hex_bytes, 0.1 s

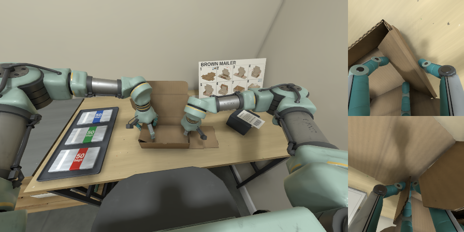R 78 502 390, -2 95 32, -100 -1 -4, 0, tips 0 -8 145, 6 4 145, -4 5 145. L -127 472 365, 0 100 0, -100 0 5, 69, tips 0 38 148, 43 -25 146, -34 -21 144. Base. Camera 520, 0 72 70, 100 0 0

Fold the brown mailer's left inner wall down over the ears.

800800800800800800D3F8008008008008008008008008007FF81381A800800800887800800800800800800800800800800800800
